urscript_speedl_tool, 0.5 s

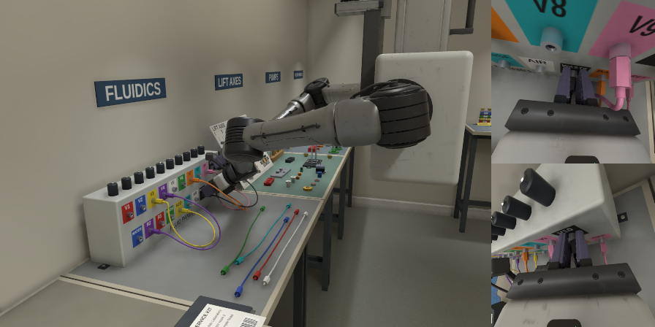R -112 345 1336, -86 51 5, 31 43 85, 13. L -145 423 1255, -77 57 30, 36 0 93, 13. Base. Camera 494, -1 25 97, 100 2 0

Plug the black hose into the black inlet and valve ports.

speedl(in_tool([0.008, -0.002, 0.005, -0.01, 0.02, 0.00]), a=5) # right
rq_move(255) # right
speedl(in_tool([-0.019, 0.004, -0.014, 0.01, -0.05, 0.00]), a=5) # left
rq_move(254) # left
set_base([0.000, 0.000, 0.000])
